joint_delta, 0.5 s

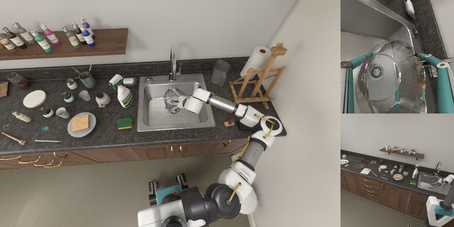R joints 101 60 -94 108 -118 48 -79, 702 -170 942, 71 24 -66, 59 -72 37, 151, tips 0 -84 199, 65 39 201, -74 44 199. Torso joints 269. Base. Camera 136 -24 1776, 47 -11 -88, -23 -97 0

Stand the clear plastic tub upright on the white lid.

R591551551614587617505485t500517503i487493501m523486504 B500500500
